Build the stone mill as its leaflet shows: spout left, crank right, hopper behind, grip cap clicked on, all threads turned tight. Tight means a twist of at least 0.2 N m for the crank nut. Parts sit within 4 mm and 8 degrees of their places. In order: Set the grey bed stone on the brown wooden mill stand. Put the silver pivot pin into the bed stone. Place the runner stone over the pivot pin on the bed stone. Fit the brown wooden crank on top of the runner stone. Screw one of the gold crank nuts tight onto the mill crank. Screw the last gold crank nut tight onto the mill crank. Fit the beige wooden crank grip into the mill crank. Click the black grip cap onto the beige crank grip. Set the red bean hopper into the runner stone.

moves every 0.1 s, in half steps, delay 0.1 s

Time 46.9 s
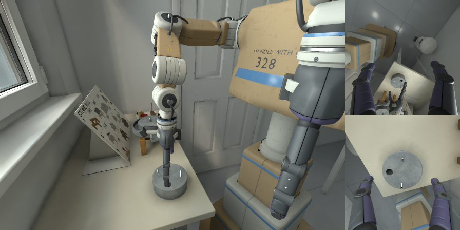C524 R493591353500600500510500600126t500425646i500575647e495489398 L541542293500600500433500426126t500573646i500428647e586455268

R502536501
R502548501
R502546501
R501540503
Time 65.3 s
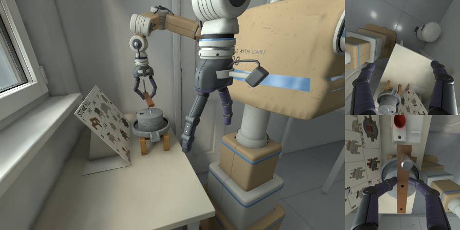C524 R466558434504600501595496530019t500482645i500518646e484470480 L518542322500600500426500432126t500573646i500428647e561456292

R504504501
hold
hold
R502502501497500501500
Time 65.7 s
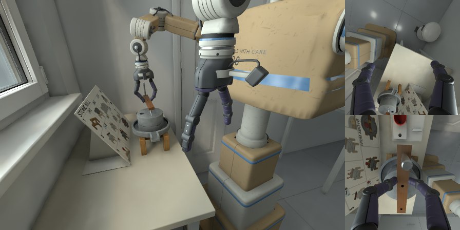C524 R466561433504600500595496530019t500482645i500518646e483471479 L518542323500600500426500432126t500573646i500428647e561456292

R501508503495500502500
R504506501
R504500501
hold
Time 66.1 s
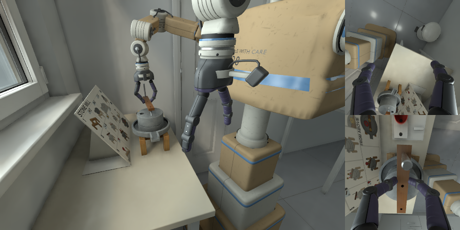C524 R466562433503600498595497530019t500482645i500518646e483472481 L518542323500600500426500432126t500573646i500428647e561456292

hold
R503502499501502503500
R503506499501502504500
R504508499
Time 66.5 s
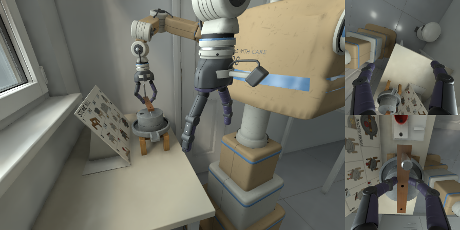C524 R466563434502600498596498529019t500482645i500518646e483472481 L518542322500600500426500432126t500573646i500428647e561456292

R503508499
hold
hold
hold
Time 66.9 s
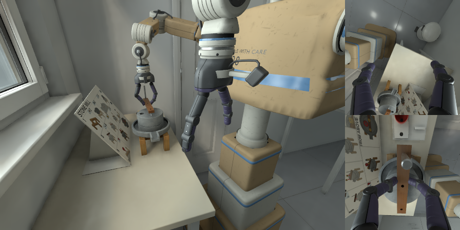C524 R466565433502600498596499529019t500483645i500518646e483474481 L518542323500600500426500432126t500573646i500428647e561456292

R504510499
R504522499
R502522501
R502516501
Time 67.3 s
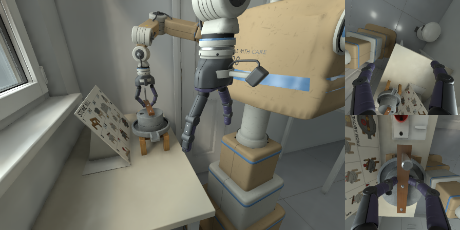C524 R466569434502600498596499529019t500483645i500518646e482476480 L518542322500600500426500432126t500573646i500428647e561456292

hold
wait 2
R503502499t500520491i500469485
Rt500507498i500488497
Rt500499500i500501500
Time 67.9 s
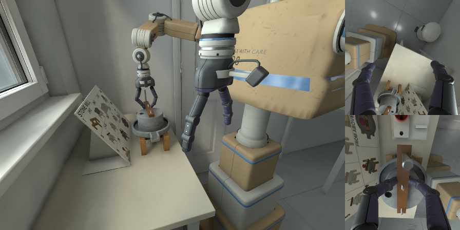C524 R465570434501600498596499529019t500483645i500518646e482476480 L518542322500600500426500432126t500573646i500428647e561456292

Rt500497500i500503500
Rt500495500i500505500
Rt500490501i500509501
Rt500488501i500510501
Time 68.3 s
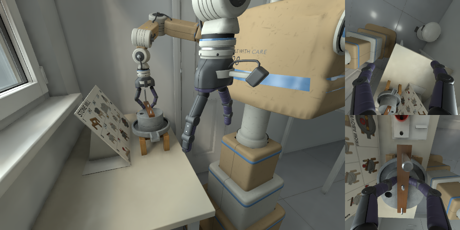C524 R465570433501600498596499529023t500481645i500521645e482476480 L518542322500600500426500432126t500573646i500428647e561456292

Rt500488501i500511501
Rt500489501i500510501
Rt500492502
R504498501t500496501i500503501
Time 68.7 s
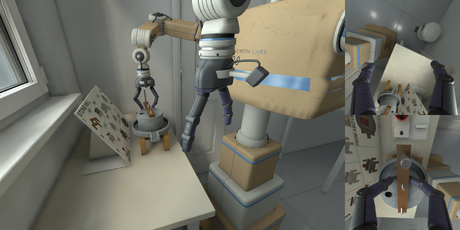C524 R465570433501600498596499529042t500470645i500528645e482476480 L518542322500600500426500432126t500573646i500428647e561456292

R504486501t500508499i500487498
R502470501t500520495i500470491
R503460499t500530489i500459481
R506462500t500495502i500510503
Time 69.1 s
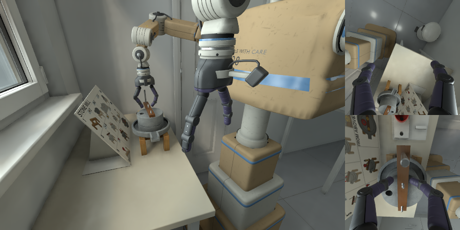C524 R465567433501600498596499529025t500476644i500518644e483475481 L518542322500600500426500432126t500573646i500428647e561456292

R504474499
Ri500526509
hold
hold
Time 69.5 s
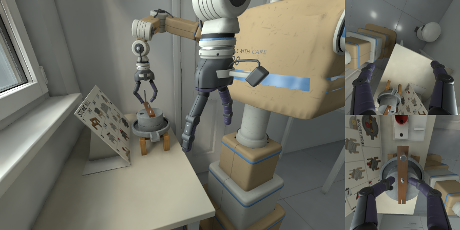C524 R466562434501600498596499529034t500473646i500524646e484473482 L518542322500600500426500432126t500573646i500428647e561456292

hold
hold
R502486505500502500500t500503499i500496499
R498478516500506500500t500507498i500490498
